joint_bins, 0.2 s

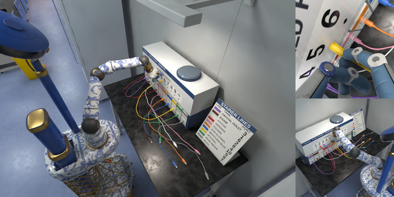R joints -62 53 -85 79 -120 -67 -16, 649 155 1055, 45 -1 -89, -89 3 -45, 13, tips 0 29 102, 8 1 144, -7 3 144. Torso joints 481. Base. Camera 114 -739 1892, 31 64 -70, 88 -47 -3

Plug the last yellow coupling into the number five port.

128 128 128 128 128 128 128 47 128 128 127 144 133 132 110 136 134 128 128 128 128
